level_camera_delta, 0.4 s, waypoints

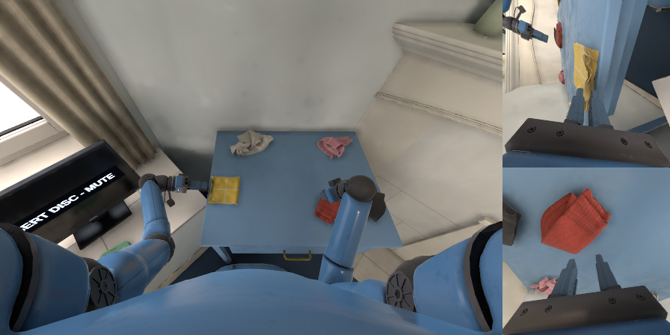R 307 673 325, 0 93 37, -94 13 -32, 36. L -214 747 399, 93 35 11, -36 92 13, 14. Base. Head 0 56. Camera 948, 0 83 56, 100 0 0

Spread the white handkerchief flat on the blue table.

R500500501 L496495502516494522507 B500500500
